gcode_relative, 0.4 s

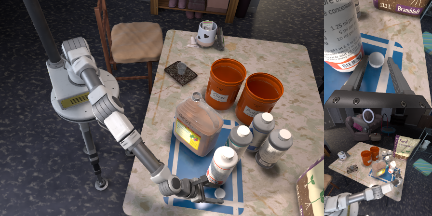R 336 -722 20, 77 -29 -57, -35 -94 0, 49. Camera -23 -911 1021, 27 53 -80, 90 -43 2

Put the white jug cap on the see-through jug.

G91 G1 X2.7 Y-0.6 Z-2.1 A0.1 B0.0 C0.1 S38.4
